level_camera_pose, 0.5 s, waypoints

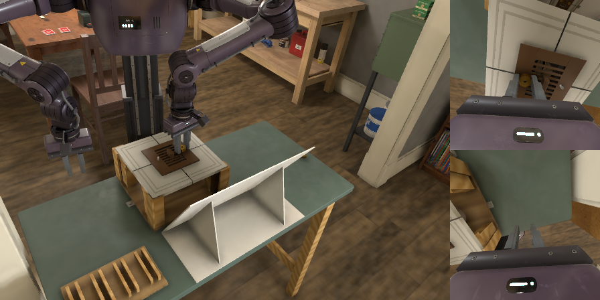R -368 684 722, 0 100 1, -90 1 -43, 23. L -82 690 863, 0 100 0, -69 0 -72, 25. Base. Camera 846, 5 62 78, 100 -8 0
R408671430500600501410501457023 L480673466500600500431500428025 B500500500

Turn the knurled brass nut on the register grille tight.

R408671430500600500410501457023 L479672466501600500406501534022
